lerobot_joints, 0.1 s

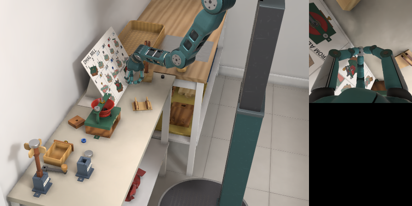R joints 28 19 61 -29 -39 -131, 500 -258 60, 15 -4 -99, -51 86 -11, 15, tips 0 -14 150, 15 9 151, -14 8 151. Torso joints 837. Base. Camera -31 1494 1229, 18 -79 -58, -97 -25 4
{"j1.pos": 28.3, "j2.pos": 19.0, "j3.pos": 61.0, "j4.pos": -28.6, "j5.pos": -39.4, "j6.pos": -131.3, "grip.pos": 10, "thumb_x.pos": 0.0, "thumb_y.pos": -13.5, "thumb_z.pos": 149.9, "index_x.pos": 15.1, "index_y.pos": 8.7, "index_z.pos": 150.6, "middle_x.pos": -13.7, "middle_y.pos": 7.9, "middle_z.pos": 150.7, "t1.pos": 836.5, "forward.pos": 0.0, "left.pos": 0.0, "turn_left.pos": 0.0}

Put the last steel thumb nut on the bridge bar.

{"j1.pos": 23.0, "j2.pos": 14.6, "j3.pos": 74.5, "j4.pos": -24.9, "j5.pos": -48.0, "j6.pos": -136.2, "grip.pos": 0, "thumb_x.pos": 0.0, "thumb_y.pos": -4.3, "thumb_z.pos": 145.6, "index_x.pos": -0.9, "index_y.pos": -0.6, "index_z.pos": 141.8, "middle_x.pos": 1.1, "middle_y.pos": -0.8, "middle_z.pos": 142.0, "t1.pos": 836.6, "forward.pos": 0.0, "left.pos": 0.0, "turn_left.pos": 0.0}
